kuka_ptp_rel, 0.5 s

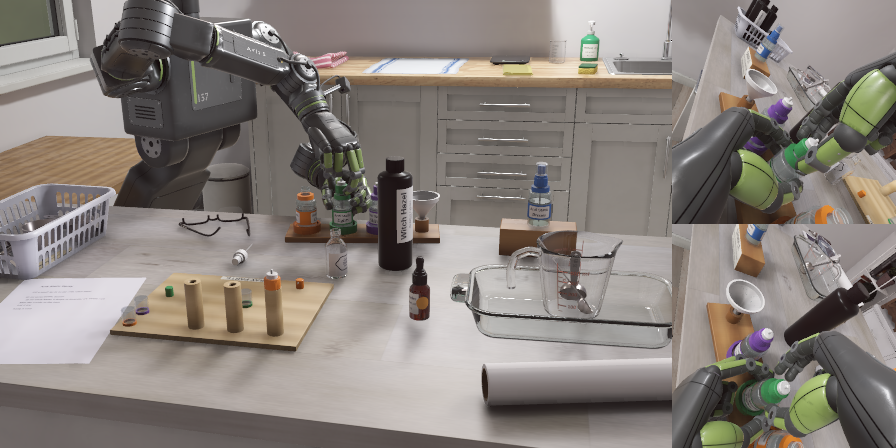R joints 114 31 -120 108 65 -69 98, 525 -132 101, -1 -1 -100, 97 -24 0, 35, tips 15 22 124, 24 72 125, 6 72 125, -10 40 65, -22 39 60. L joints 38 13 -68 99 -24 -48 146, 526 -130 62, 40 -88 -25, -91 -42 0, 32, tips 15 -23 124, 24 -70 126, 6 -71 125, -10 -43 56, -22 -42 51. Torso joints 423. Base. Camera 1337 -1301 512, -55 77 -32, 82 57 -3

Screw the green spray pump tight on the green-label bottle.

R: PTP_REL {A1 0.63, A2 9.82, A3 -2.21, A4 -3.12, A5 16.12, A6 27.67, A7 -56.29}
R: GRIP(34.6)
R: SET_ring({ring_x 0.0, ring_y 0.0, ring_z 0.9})
L: PTP_REL {A1 0.15, A2 0.01, A3 0.02, A4 0.15, A5 0.25, A6 -0.16, A7 -0.14}
L: GRIP(17.4)
SET_torso({t1 -1.4})
